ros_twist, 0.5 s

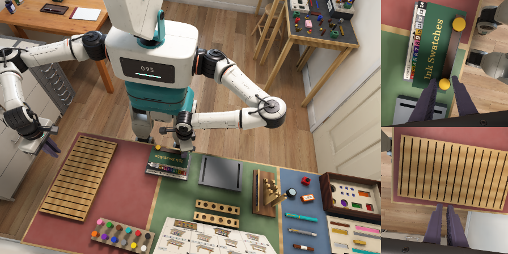R 433 -341 156, 0 0 -100, 100 -5 0, 10. L 294 171 83, 0 0 -100, -93 -36 0, 33. Base. Camera 743 226 1032, -53 -4 -85, -16 99 5

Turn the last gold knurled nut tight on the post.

right_twist: {linear: {x: 0.000, y: 0.000, z: 0.000}, angular: {x: 0.00, y: 0.00, z: 0.00}}
right_gripper: {position: 0.010}
left_twist: {linear: {x: 0.000, y: 0.000, z: 0.000}, angular: {x: 0.00, y: 0.00, z: 2.08}}
left_gripper: {position: 0.033}
cmd_vel: {linear: {x: 0.000, y: 0.000}, angular: {z: 0.000}}
